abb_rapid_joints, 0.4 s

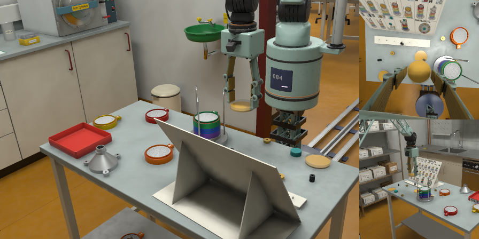R joints -15 40 93 1 46 19, 835 217 225, 2 2 -100, -8 -100 -2, 87. Torso joints 154. Base. Camera 1877 890 756, -66 -62 -44, -66 75 -6
MoveAbsJ [-14.8,40.0,93.0,1.1,45.9,18.6], vmax, fine, tool0;
g_MoveTo 86.5;
Set_torso [154.2];
Set_base [0.0,0.0,0.0];

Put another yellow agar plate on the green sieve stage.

MoveAbsJ [-7.2,35.8,94.7,0.1,49.5,-0.2], vmax, fine, tool0;
g_MoveTo 81.1;
